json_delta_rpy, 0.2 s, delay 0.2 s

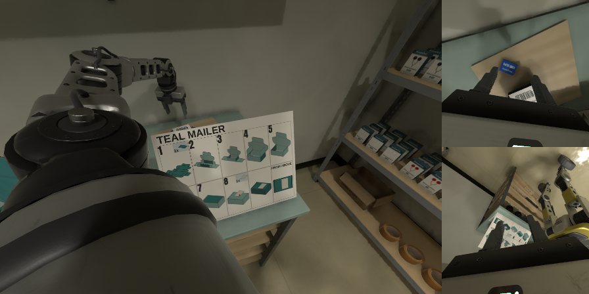R 429 -201 294, -4 48 -88, -80 -54 -26, 50. L 309 740 127, 13 12 -98, 71 -71 1, 71. Base. Head 55 43. Camera 87 68 541, 42 60 -68, 82 -57 0

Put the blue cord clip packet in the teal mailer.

{"left": {"position": {"x": -1.7, "y": 1.2, "z": -1.3}, "rotation": {"roll": -0.2, "pitch": -0.1, "yaw": 0.3}}}
